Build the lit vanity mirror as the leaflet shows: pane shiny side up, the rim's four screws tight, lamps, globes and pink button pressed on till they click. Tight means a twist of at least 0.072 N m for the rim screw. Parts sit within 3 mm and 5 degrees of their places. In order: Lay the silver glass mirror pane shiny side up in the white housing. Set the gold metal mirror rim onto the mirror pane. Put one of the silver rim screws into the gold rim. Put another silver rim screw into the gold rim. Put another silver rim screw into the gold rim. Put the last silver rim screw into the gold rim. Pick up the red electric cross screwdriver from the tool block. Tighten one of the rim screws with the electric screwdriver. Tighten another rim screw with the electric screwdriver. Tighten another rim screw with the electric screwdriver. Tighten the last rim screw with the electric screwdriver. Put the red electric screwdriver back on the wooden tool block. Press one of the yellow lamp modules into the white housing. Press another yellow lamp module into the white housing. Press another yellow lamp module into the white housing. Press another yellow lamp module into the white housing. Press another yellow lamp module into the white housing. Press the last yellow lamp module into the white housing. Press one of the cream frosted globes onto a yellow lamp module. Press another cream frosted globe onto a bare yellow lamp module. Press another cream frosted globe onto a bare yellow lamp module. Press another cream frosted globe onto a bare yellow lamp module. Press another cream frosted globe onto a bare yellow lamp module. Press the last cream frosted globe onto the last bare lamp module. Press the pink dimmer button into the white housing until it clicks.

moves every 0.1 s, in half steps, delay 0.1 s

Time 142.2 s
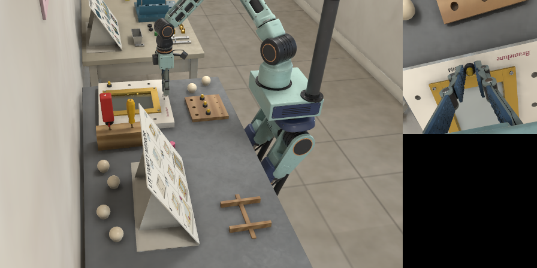C537 R469764674501600500522499402020e537645699

R414496560e465550519
R412496560e461554517
R412496562e458556510
R412496560
R414496560502502502500
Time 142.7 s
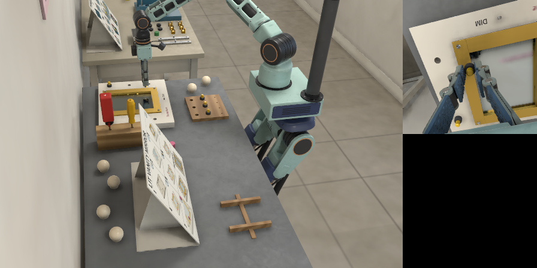C537 R445763690501600500522499402020e526660702

R417498557
R424502551
R451516533
R476526515
R491518505
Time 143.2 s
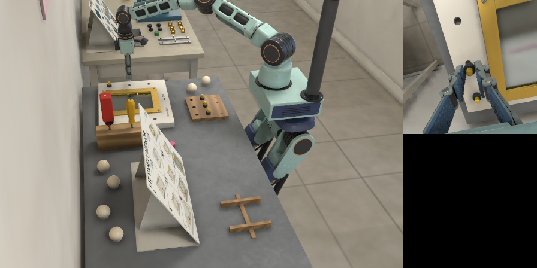C537 R430766701501600500521500402020e514675698

R498506502
hold
hold
hold
R500514500
R502528500
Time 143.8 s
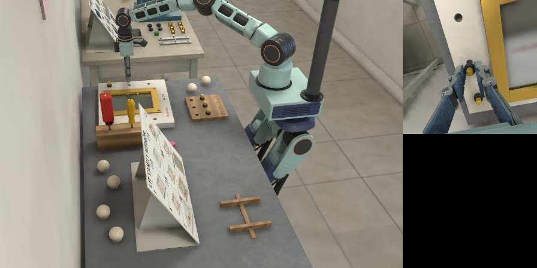C537 R429767701500600500521500402020e514676698

R502530498
R502526500
R498526500
R498530500
hold
